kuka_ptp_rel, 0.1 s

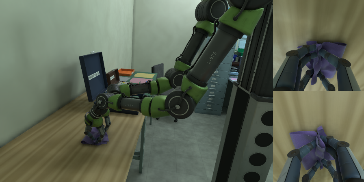R joints -20 17 67 -13 -46 -153, 601 -35 840, -2 7 -100, -100 -1 2, 1, tips 0 -9 144, 12 10 145, -12 9 146. L joints -18 16 68 -12 -47 -154, 599 55 840, -2 -7 -100, 100 1 -2, 2, tips 0 9 142, 12 -12 145, -12 -8 145. Torso joints 745. Base. Camera 291 768 1356, 14 -94 -31, -99 -16 5

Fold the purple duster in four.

R: PTP_REL {A1 -0.01, A2 -0.04, A3 0.07, A4 0.00, A5 -0.03, A6 0.00}
R: GRIP(0.0)
L: PTP_REL {A1 -0.01, A2 -0.03, A3 0.07, A4 0.00, A5 -0.03, A6 0.00}
L: GRIP(25.3)
L: SET_thumb({thumb_x 0.0, thumb_y 9.0, thumb_z 2.5})
L: SET_index({index_x 0.0, index_y -5.8, index_z 0.6})
L: SET_middle({middle_x 0.0, middle_y -7.0, middle_z 1.0})
